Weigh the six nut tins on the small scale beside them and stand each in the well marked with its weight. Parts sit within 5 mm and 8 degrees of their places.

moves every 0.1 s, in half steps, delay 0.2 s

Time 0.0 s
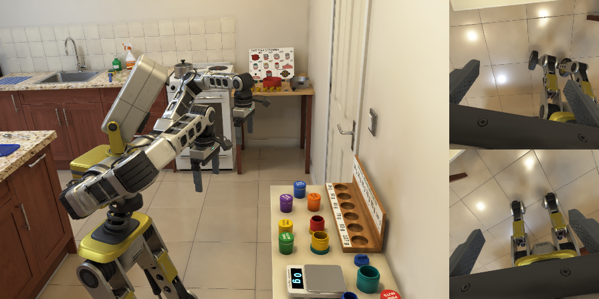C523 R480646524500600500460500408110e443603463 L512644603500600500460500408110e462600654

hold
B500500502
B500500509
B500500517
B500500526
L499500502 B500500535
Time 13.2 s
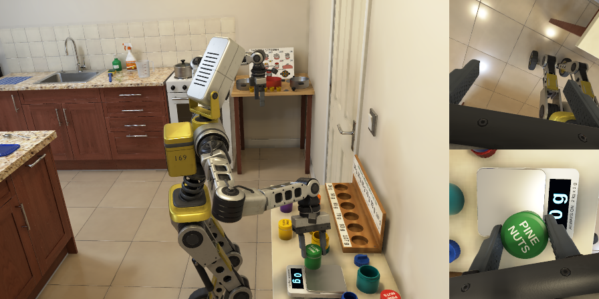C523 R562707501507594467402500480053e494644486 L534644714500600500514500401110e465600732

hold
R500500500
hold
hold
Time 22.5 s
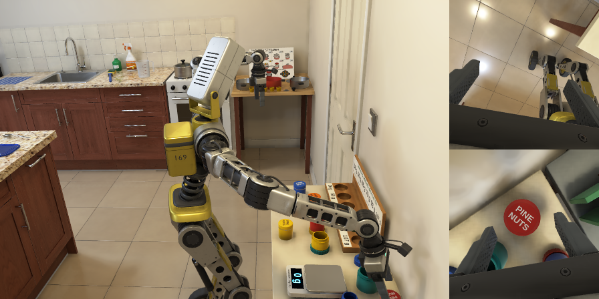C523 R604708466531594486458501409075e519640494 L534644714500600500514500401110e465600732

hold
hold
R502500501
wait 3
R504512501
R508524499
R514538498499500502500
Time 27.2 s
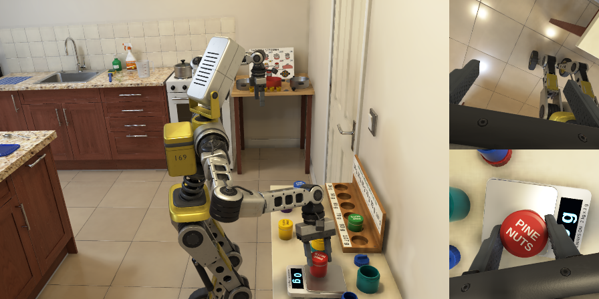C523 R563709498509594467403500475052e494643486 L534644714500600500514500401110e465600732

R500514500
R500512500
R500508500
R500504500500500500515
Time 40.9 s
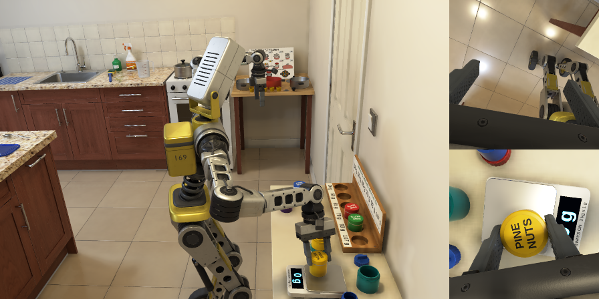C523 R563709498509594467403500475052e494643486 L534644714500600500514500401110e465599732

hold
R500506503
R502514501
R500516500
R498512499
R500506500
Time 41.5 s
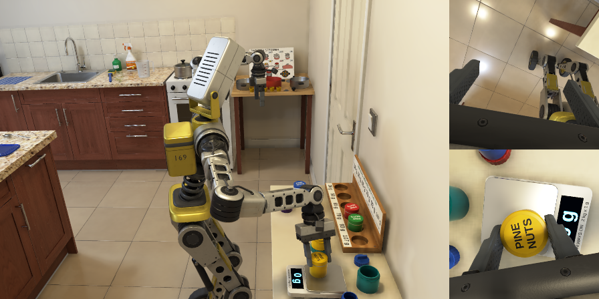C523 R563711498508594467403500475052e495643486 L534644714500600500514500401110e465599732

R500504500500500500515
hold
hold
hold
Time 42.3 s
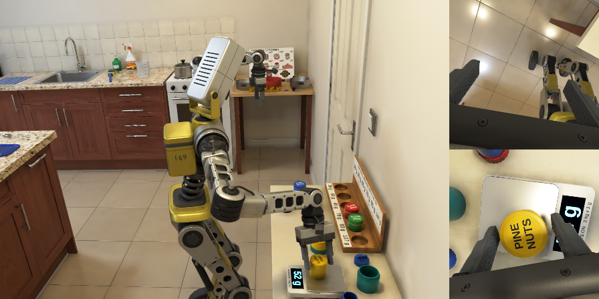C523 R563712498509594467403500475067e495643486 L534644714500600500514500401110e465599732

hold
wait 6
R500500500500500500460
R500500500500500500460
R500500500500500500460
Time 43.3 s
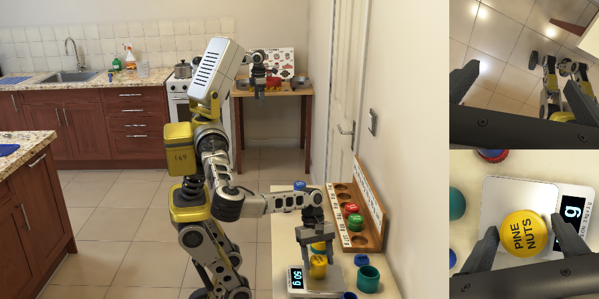C523 R563712498509594467403500475056e495643486 L534644714500600500514500401110e465599732

R500500500500500500490
R500490503500500500490
R503472507500500500490
R511456522500498500500
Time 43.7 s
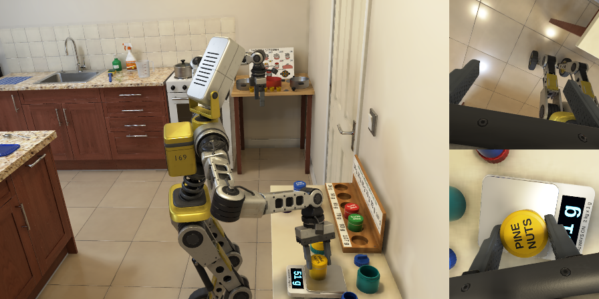C523 R563712499508594467403500475052e495643486 L534644714500600500514500401110e465599732

R522448549500494500500
R532452576497488500500
R541464592499480502500
R545478600500476500500
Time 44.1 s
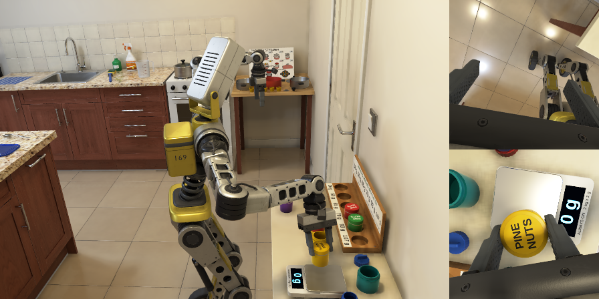C523 R567701509510594467404500470052e502641487 L534644714500600500514500401110e465599732

R544488601500474500500
R546492602500472500500e582478540
R547496604503470500500e581476549
R547496604501468498500e577486554
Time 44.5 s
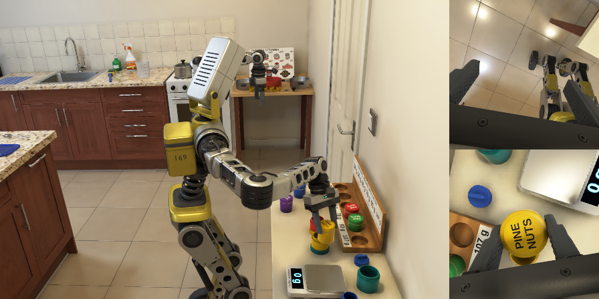C523 R578698531516594469412499452052e521637495 L534644714500600500514500401110e465599732

R546496602500468500500e574492559
R544498604500466500500e569490562
R544498604500466500500e562488565
R544496604501468498500
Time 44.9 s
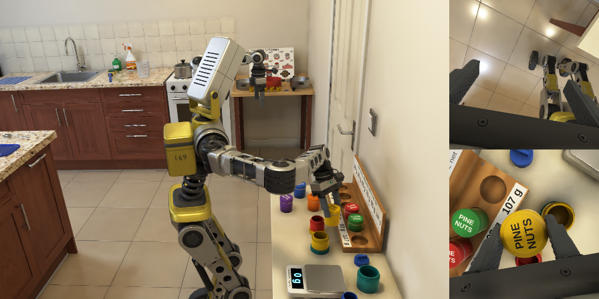C523 R588697553523594474427499432052e538634508 L534644714500600500514500401110e465599732

R544496604501470498500
R544496604500470500500
R546498602500470500500
R546500602500472500500
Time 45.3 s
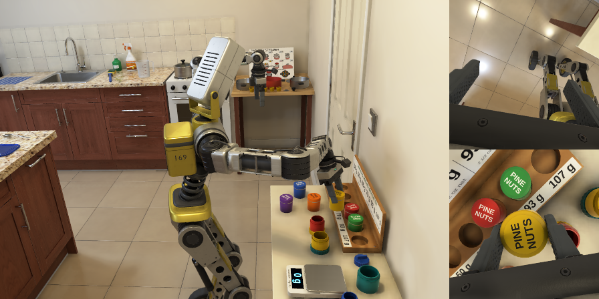C523 R598697576528594480444499417052e550633524 L534644714500600500514500401110e465599732

R543502603501476498500
R543510603501482498500
R542518600500488500500
R540530593
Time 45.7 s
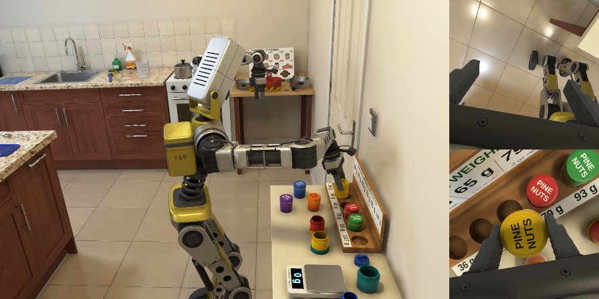C523 R608698599531594485460499408052e558635544 L534644714500600500514500401110e465599732

R536546578501498498500
R526554557
R514550529
R506536509
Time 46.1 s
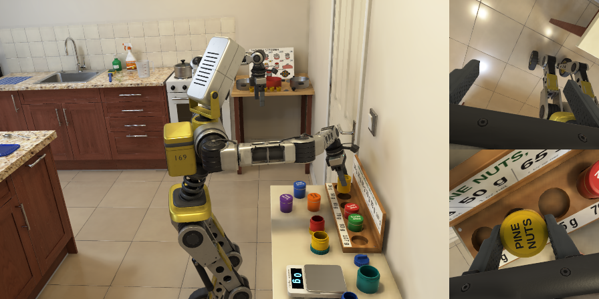C523 R616707617532594486463499407052e559642565 L534644714500600500514500401110e465599732

R503518500
hold
hold
hold
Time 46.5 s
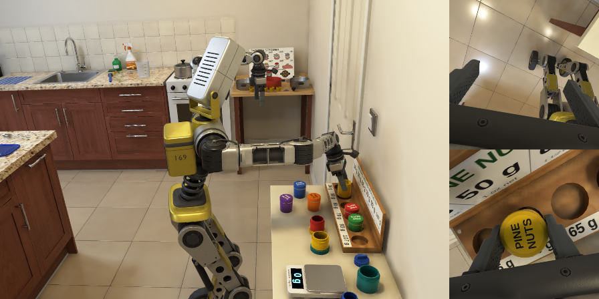C523 R617712618532594487463500407052e559645567 L534644714500600500514500401110e465599732

hold
hold
hold
R498498499
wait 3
R503502500
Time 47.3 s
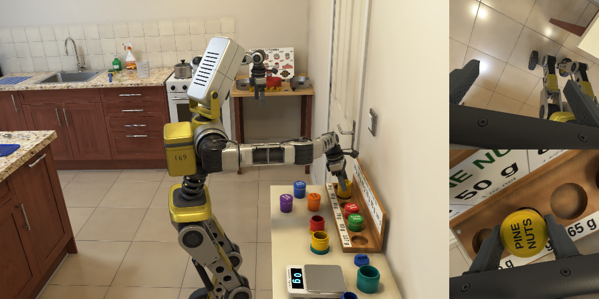C523 R616711618532594487463499407052e559645567 L534644714500600500514500401110e465599732

R504504501
R503506502
R502508501
R500514500
R500518500
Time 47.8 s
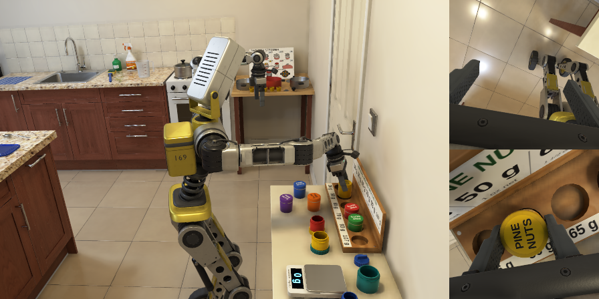C523 R617712618532594487463499407052e559645567 L534644714500600500514500401110e465599732

R500518500
R500516500
R500514500
R500510500
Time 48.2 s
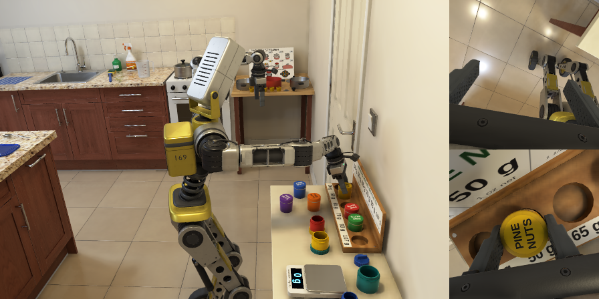C523 R617716618532594487463499407052e559648568 L534644714500600500514500401110e465599732

hold
hold
R500502500500500500510
R500502500500500500508
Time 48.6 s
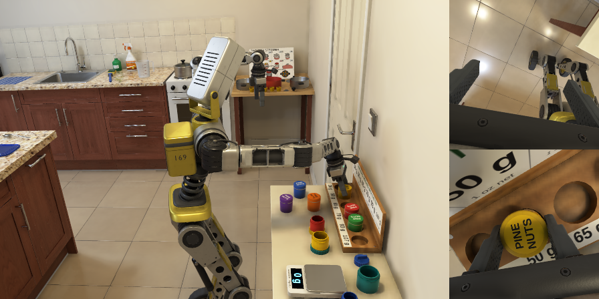C523 R617717618532594487463500407052e559648568 L534644714500600500514500401110e465599732

R500500500
hold
R500488500
R500474500
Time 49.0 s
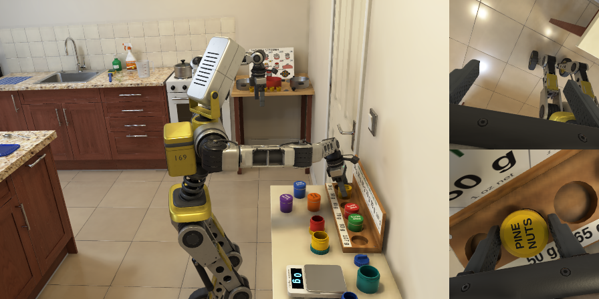C523 R617718618532594487463500407060e559648568 L534644714500600500514500401110e465599732

R497458500
R494450498
R483456493500500500503
R466474489
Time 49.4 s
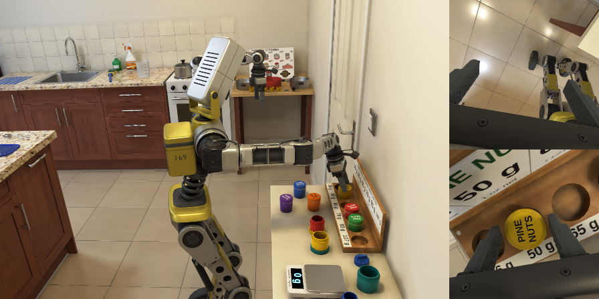C523 R617709618532594487463500407060e559644566 L534644714500600500514500401110e465599732

R445490484500502500505
R424498479500504503500
R411500474500506503505
R406502471500506500500
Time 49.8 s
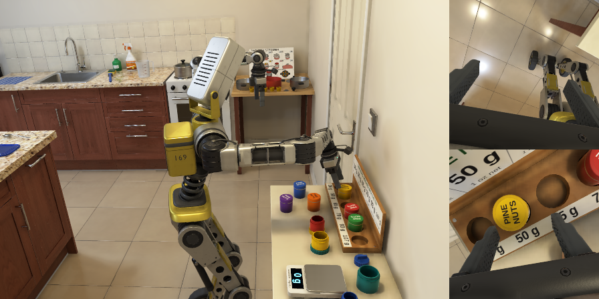C523 R605706614532594487462500408068e559640557 L534644714500600500514500401110e465599732

R409504470500504500504
R413504474499504502500
R430508481499504502500
R455514488e498496489
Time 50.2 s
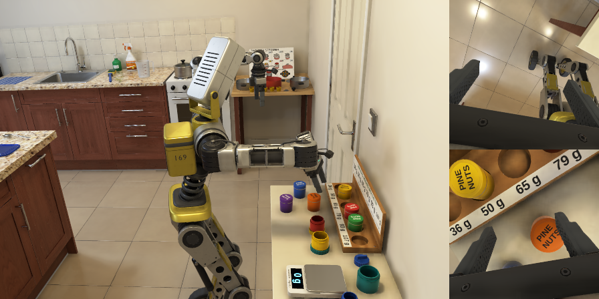C523 R585706608532594486459500409077e558638547 L534644714500600500514500401110e465599732

R477514494
R492506497
hold
hold
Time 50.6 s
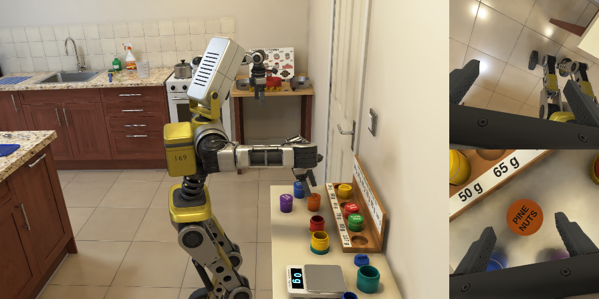C523 R579708607531594485458500409077e558638545 L534644714500600500514500401110e465600732

hold
R504512501
R509526497
R512538494
R515542493502502501500
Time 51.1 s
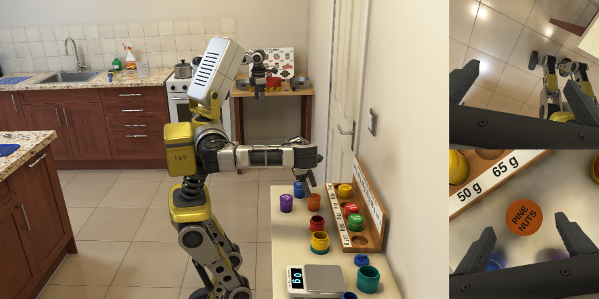C523 R579710607531594485458500409077e558639545 L534644714500600500514500401110e465600732

R512536496
R509524497
R504512498
hold
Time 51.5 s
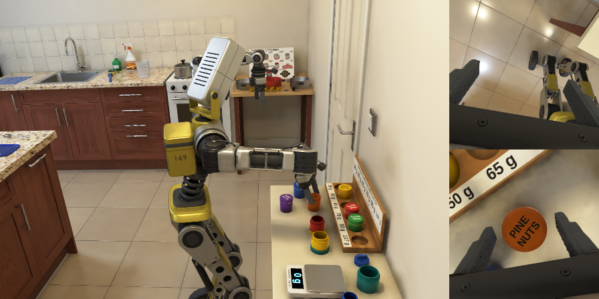C523 R582718605530594486457500410077e558643545 L534644714500600500514500401110e465600732

hold
R500498500501500498460
R500498500501500498460
R500500500500500500460
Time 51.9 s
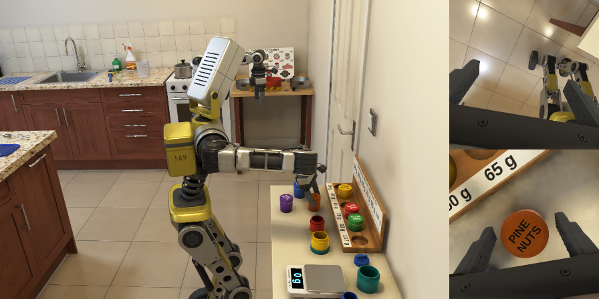C523 R582719605531594486457500410077e558644545 L534644714500600500514500401110e465600732

hold
hold
R500500500500500500460
R500500500500500500490
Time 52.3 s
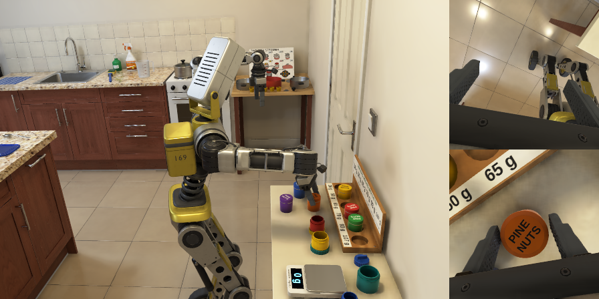C523 R582719605531594486457500410053e558644545 L534644714500600500514500401110e465600732

R500500500500500500490
R500500500500500500490
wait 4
R498482499
R497460493
R497440476
R493432454500502500500
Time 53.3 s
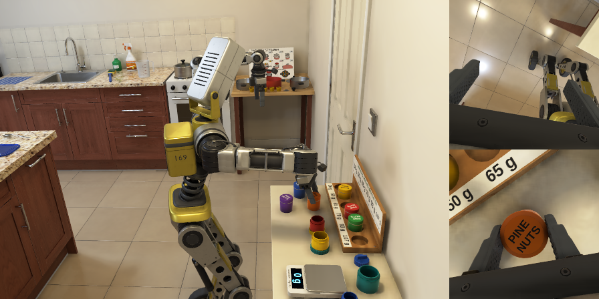C523 R582715605531594486457501410053e558641544 L534644714500600500514500401110e465600732

R490438430500508500500
R487452413499518502500
R484466404499524502500
R483476398498526499500
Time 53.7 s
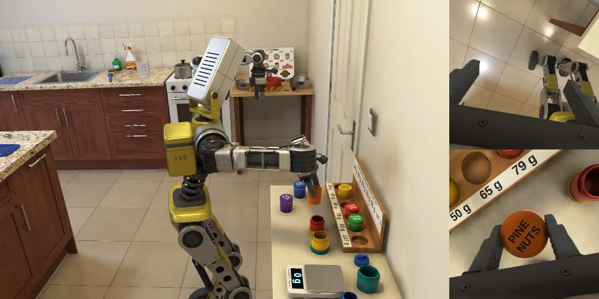C523 R580702590530594484451501413053e553634530 L534644714500600500514500401110e465600732

R483486395498528499500
R483492395499530502500
R484498396499530502500
R483502395498532499500e436504434
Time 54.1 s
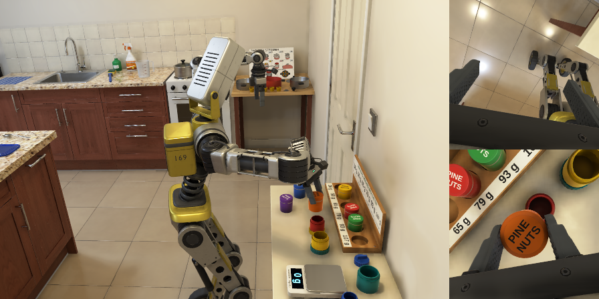C523 R576698568526594478434500425053e541634512 L534644714500600500514500401110e465600732

R483504395498532499500e431502438
R483504395500532500500
R482506397500532500500
R482506397499532502500
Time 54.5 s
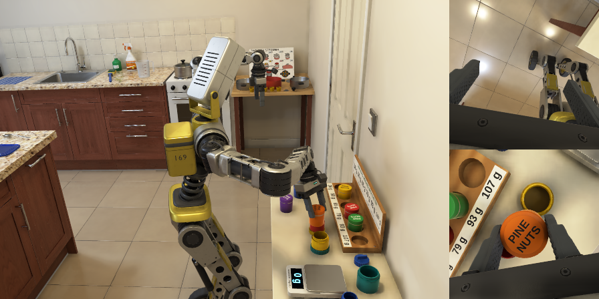C523 R572699545520594472418500443053e526636498 L534644714500600500514500401110e465600732

R482506397497530500500
R484506396498528499500
R483506398500524500500
R483508398500522500500
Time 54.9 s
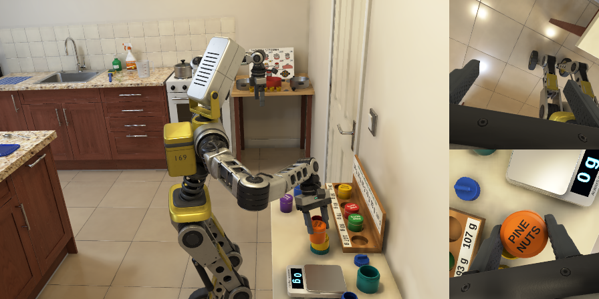C523 R567700522513594468407500463053e509640489 L534644714500600500514500401110e465600732

R485518406498516499500
R487528420497508500500
R492532448
R496530475500500500500
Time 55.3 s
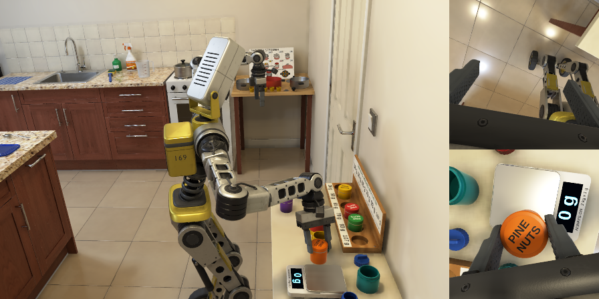C523 R564705502509594466403500474053e496643486 L534644714500600500514500401110e465600732

R499518492
hold
hold
hold
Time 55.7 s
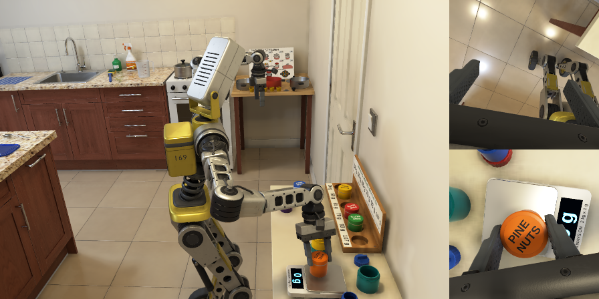C523 R563709498509594466403500475053e495643486 L534644714500600500514500401110e465599732

hold
hold
R500500503
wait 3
R500506500
R500514500
R500514500
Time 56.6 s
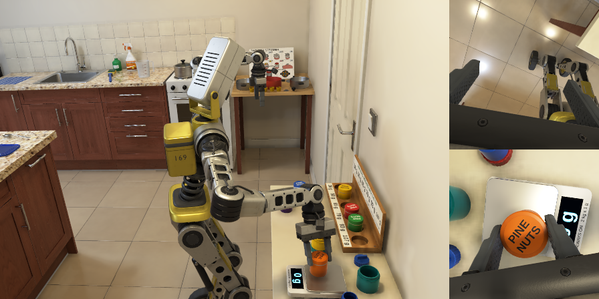C523 R563709499509594467403500474053e495643486 L534644714500600500514500401110e465599732

R500512500
R500508500
R500504500500500500515
hold
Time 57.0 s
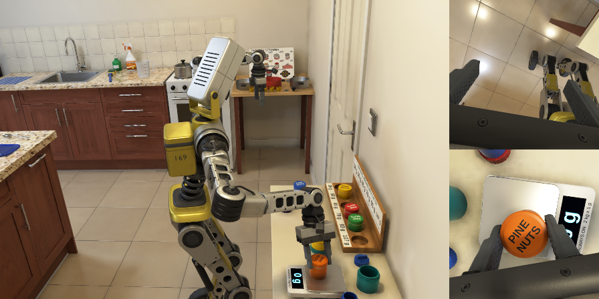C523 R563712498509594466403500474053e496643486 L534644714500600500514500401110e465599732

hold
hold
hold
hold
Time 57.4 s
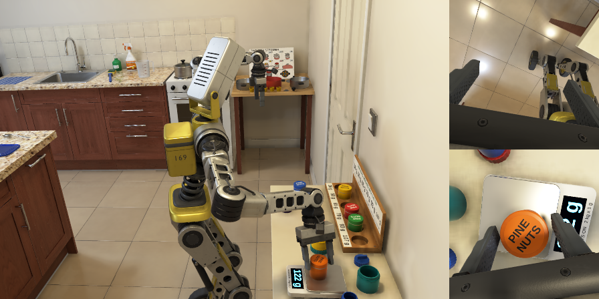C523 R563712499509594466403500474068e496643486 L534644714500600500514500401110e465599732

hold
hold
hold
hold
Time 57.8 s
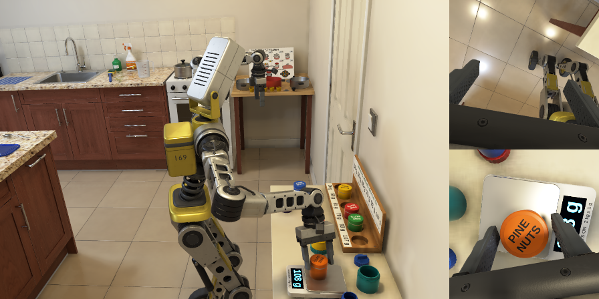C523 R563712499509594466403500474068e496643486 L534644714500600500514500401110e465599732

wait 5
R500500500500500500460
R500500500500500500460
R500500500500500500460
R500500500500500500490
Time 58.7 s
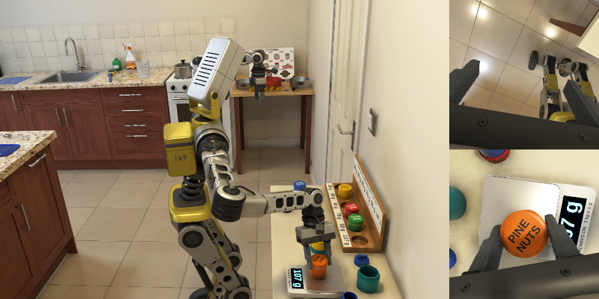C523 R563712499509594466403500474053e496643486 L534644714500600500514500401110e465599732

R503494502500500500490
R510480510500500500490
R527472524500492500500
R550476547500478500500
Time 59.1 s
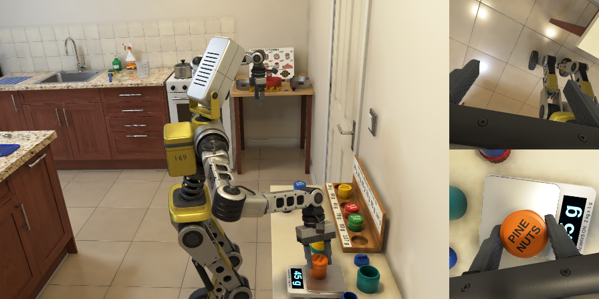C523 R564711499509594467403500474053e497643486 L534644714500600500514500401110e465599732

R569484565500466500500
R578492574500456500500e576482524 Le502500501
R581498576500450500500
R581498576501446498500
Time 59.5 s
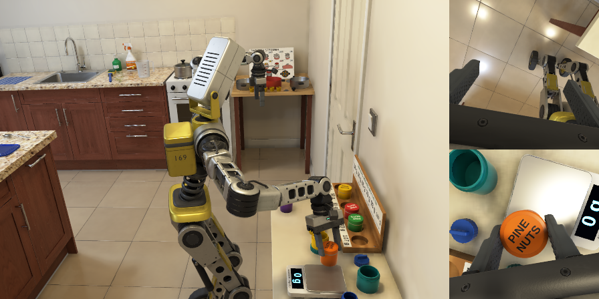C523 R578707512516594469412499452053e510640490 L534644714500600500514500401110e465599732

R578500576500446500500
R578500576500448500500
R578502576500450500500
R576504573501456498500
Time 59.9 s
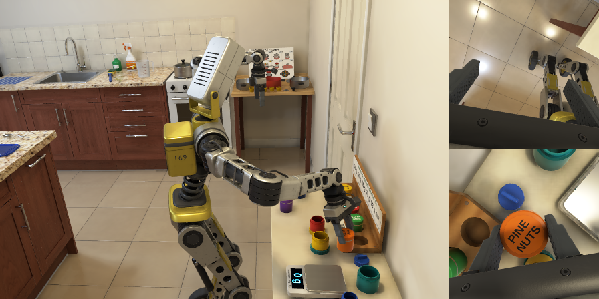C523 R596707528526594478438499422053e526638498 L534644714500600500514500401110e465600732

R561510559501466498500e547498540
R537520538500478500500e531502529
R516520519500488500500e516502516
R505512506
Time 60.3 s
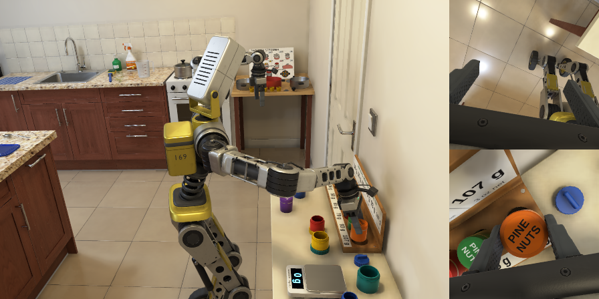C523 R609710541531594486461499408053e537638507 L534644714500600500514500401110e465599732

hold
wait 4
R500500497
hold
hold
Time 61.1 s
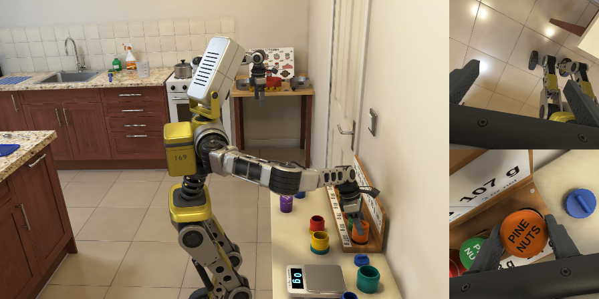C523 R610711542532594487462500407053e538638507 L534644714500600500514500401110e465600732

hold
R500504500
R499512502
R499516502
R500518500
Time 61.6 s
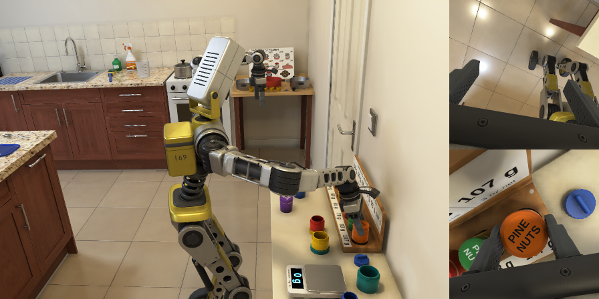C523 R610712542532594487462500407053e538639507 L534644714500600500514500401110e465600732

R502518501
R502516501
R500512500
R500508500
